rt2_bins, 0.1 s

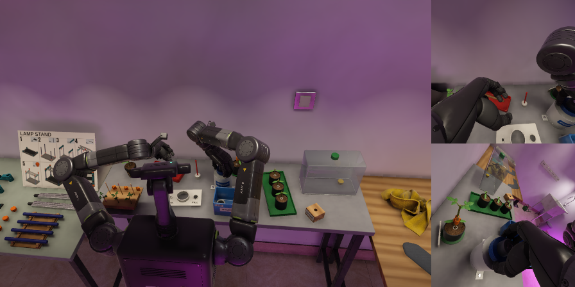R 485 -133 130, 0 0 -100, -36 -93 0, 51, tips 14 13 124, 21 80 125, 4 79 126, -12 73 122, -28 75 110. L 448 86 222, 16 -47 -87, -94 -34 1, 33, tips 15 -23 124, 24 -71 125, 6 -70 125, -10 -40 66, -21 -39 59. Base. Camera -471 -245 1089, 76 11 -64, 10 -99 -5

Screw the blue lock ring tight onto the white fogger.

0 128 128 128 128 127 89 160 128 134 126 128 125 128 128 127 128 128 128 128 128 128 128 128 128 128 128 128 128 169 128 128 128 128 128 128 128 128 128 128 128 128 128 128 128 128 128 128
